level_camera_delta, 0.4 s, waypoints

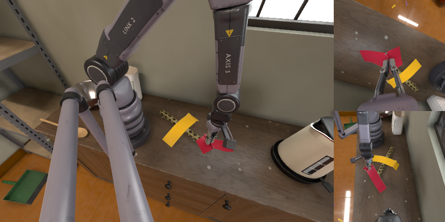R 152 431 260, 1 100 0, -94 1 -33, 2. Camera 566, 0 73 68, 100 0 0

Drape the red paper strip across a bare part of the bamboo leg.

R479503541500465501503
